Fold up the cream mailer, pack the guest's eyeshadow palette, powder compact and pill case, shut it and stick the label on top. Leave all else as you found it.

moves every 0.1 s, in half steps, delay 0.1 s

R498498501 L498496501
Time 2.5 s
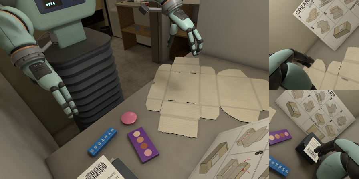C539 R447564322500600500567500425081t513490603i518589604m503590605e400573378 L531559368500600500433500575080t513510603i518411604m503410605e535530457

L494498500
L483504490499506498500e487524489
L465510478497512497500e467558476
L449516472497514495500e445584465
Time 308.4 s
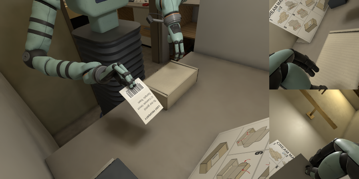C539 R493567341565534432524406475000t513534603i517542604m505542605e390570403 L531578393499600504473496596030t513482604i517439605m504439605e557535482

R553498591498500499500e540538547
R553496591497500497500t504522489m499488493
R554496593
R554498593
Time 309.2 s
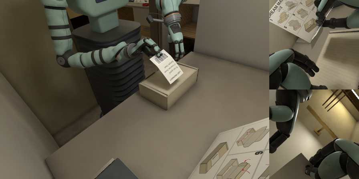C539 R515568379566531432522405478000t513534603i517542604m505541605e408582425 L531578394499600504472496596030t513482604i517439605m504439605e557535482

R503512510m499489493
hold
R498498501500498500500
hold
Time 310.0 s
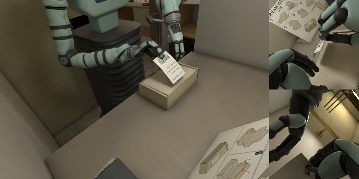C539 R516571381567531432522405478000t513534603i517542604m505541605e408582425 L531578394499600504472496596030t513482604i517439605m504439605e557535482

hold
hold
hold
R501508502
R499520502
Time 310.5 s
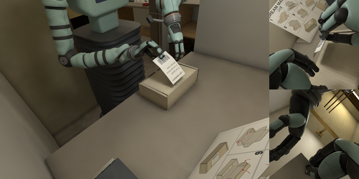C539 R516571381567531432522405478000t513534603i517542604m505541605e408582424 L531578393499600504473496596030t513482604i517439605m504439605e557535482

R497522503
R495520505
R494520508
R492520508
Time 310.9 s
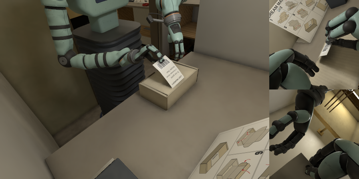C539 R516577381567531432522405478000t513534603i517542604m505541605e407582424 L531578393499600504472496596030t513482604i517439605m504439605e557535482

R492520510i499485492m500488492
R490520511 L499498496500504500500
R490520511 L496506468502520499500
R490520511t504521490i499484492m501490494 L490516440504538501500
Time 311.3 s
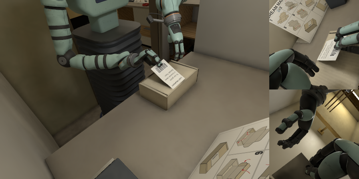C539 R514582383567531432522405478000t513534603i517542604m504540604e406582424 L531578392499600504476496597030t513482604i517439605m504439605e556534480

R492520508 L489518426506546500500
R493518506 L489520426506546500500
R495510503m502492495 L492524446504534499500
L496526468501520498500
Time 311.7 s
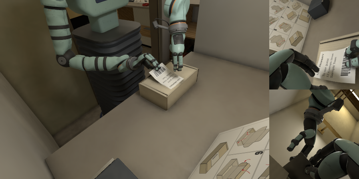C539 R513587384567531432522405478000t514534603i518542605m502540604e405582425 L529584377500599510508490599030t513482604i517439605m504439605e543532466

L498526486500510500500
L499524498498504501500
L499520504
L501516504
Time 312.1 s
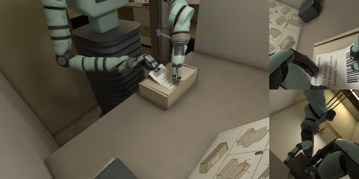C539 R512587384567531432522405478000t514534603i518542605m502540604e405582425 L529590373501599511515489598029t513482604i517439605m504440605e538533464

Rt502521490i498485492
hold
Lm500498501
hold
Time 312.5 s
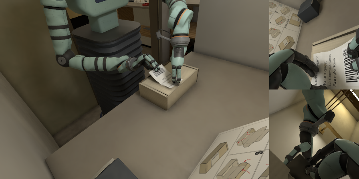C539 R512587385567531432522405478000t513534603i518541605m502541605e405582424 L528591373501600509515490598028t513482604i518440605m504441605e538534464

Rt502517493i498489495m502492496
Rt501506498i499496498m501498499 Li500498501m500497501
Rt500499500i500501500m500501500
Rt500499500m500501500 Li501498501
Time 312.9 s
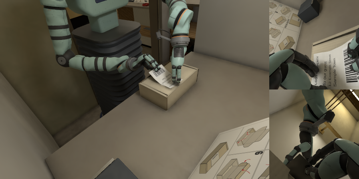C539 R512587385567531432522405478000t513534603i519542605m501541605e405582424 L528591373501600509515491598028t513482604i518440605m504441605e538534464

Rt500498500i500502500m500502500 Lm499496501
Rt500498500i500502500m500502500 L501508504i501497501m499496502
Rt500494500i500508500m499507499
Rt500488501i500511501m500511500 Li500497501
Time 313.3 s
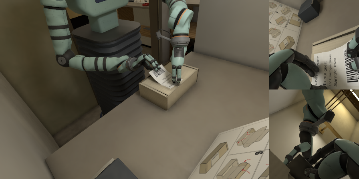C539 R512587385567531432522405478000t513531603i518544605m501544605e405582424 L528591373501600509515491598029t513482604i518440605m503440605e538534464

Rt500486501m500511500
Rt500487501m501507501 Lm500496502
Ri499503500m502503501 Li500496501
Rt501494500m502501500
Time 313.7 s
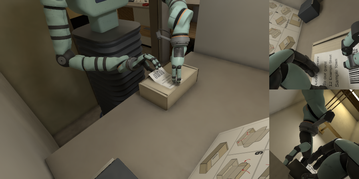C539 R512587385567531432522405478023t513519604i518554606m502555605e405582424 L528591373501600509515491598029t513482604i518440605m503440605e538534464

R500498500
R494500508
R486500516t500497501
R479500522 Li500495501m500495502
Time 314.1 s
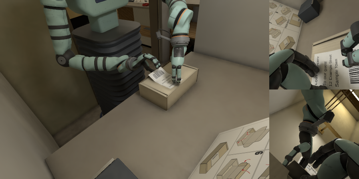C539 R512586385567531432522405478025t513518604i517556605m503555605e404582425 L528591373501600509515491598028t513482604i518441605m503441605e538534464

R476500525
R476498527t499498500 Li500493501m500493502
R476498527t499500499e478496510
R478498525 Li500492501m500494501
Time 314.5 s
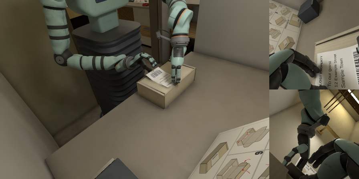C539 R508587389567531432522405478026t513517605i517556605m503555605e400581427 L528590373501600509516491598028t513482604i518442605m504441605e538534464

R479498522t499501499 Li500491501
R486498516t499502499 Li499490501m500502499
Li499489501m500504499
Rt500502500
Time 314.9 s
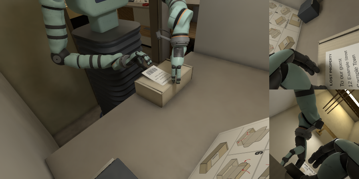C539 R504587393567531432522405478025t512518604i517556605m503555605e397581429 L528591374501600509516491598030t513482604i518442605m504436606e538534464

Rt500502500 Li500490501
Li500490501
Li500489501
R501500498t500501500
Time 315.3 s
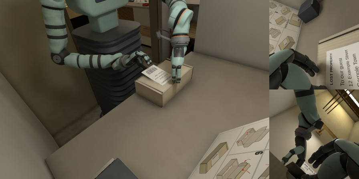C539 R504587393567531432522405478023t512520604i517556606m503555605e397581429 L528591374501600509515491598029t513482604i518441605m504439606e538534464

hold
Li500489502
hold
Rt501500501 Li500489502
hold
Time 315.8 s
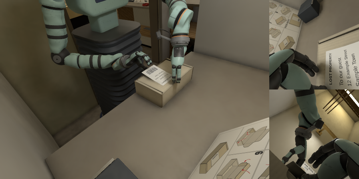C539 R505587393567531432522405478022t512521604i517556605m503555605e398581429 L528590374501600509515491598029t513482604i517440605m504439605e538534464

R501498498t500499500i500494500m500496500 L501502502i500488501
R503498495t500499500 L501490502
R505498497i500494500m500496501 L501484512499498498500
R502498499i500494500m500495500 L501484533494496500500i500501500
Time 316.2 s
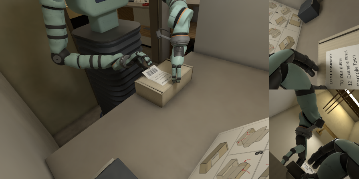C539 R505587392567531432522405478019t513520604i517551606m503552605e398581429 L529589374501600510515490598034t513482604i517430606m504439605e541534465

Ri500494500m500495500 L499490552490494501500i500508500
Ri500494500m500494500 L501496564488494503500i500510499
Ri500494499m500495500 L501498566488494503500
Rm500495500 L499500565488494503500
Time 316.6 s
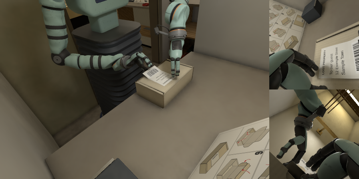C539 R505587392567531432522405478013t512520605i517545606m503547606e398581429 L529588385501600501511498599031t513482604i517437606m504439605e553539479

Rt501507499i500496499m500499499 L500502560490496503500
Rt501516497i499492497m500498498 L499504552490496501500
Rt502525492i499487493m501495496 L500508537494496500500
Rt503526489i499484491m501493496 L499512519498498501500
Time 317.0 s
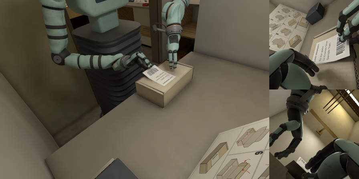C539 R505587392567531432522405478000t513528604i517538604m503543604e398581429 L529589396500600493507507599030t513482604i517439605m504439605e558545492

Ri499485491 L500514506
Rt503522490i499482490m500494498 L499514502e500500500
Ri498481490 L498512501
Rm500494497
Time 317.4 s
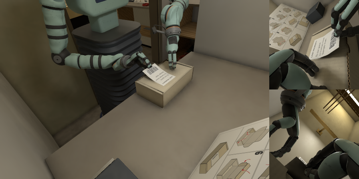C539 R505587392567531432522405478000t513532603i517539604m504540603e398581429 L529591398500600493507507600030t512482604i517439605m504439605e558545492

Rt503523490i497481489m500493497
Rt503523489m500494497 Lt501501501
Lt502501501
R502492499505502505500
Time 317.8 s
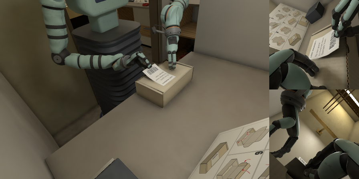C539 R505587392567531432522405478000t513531603i518538604m506538603e398581429 L529591398500600493507507600030t512482604i517439605m504439605e558544492

R505484497511502511500
R507480494517500516500
R508478492520500520500
R508476492519500518500e508504529 Lt503501501
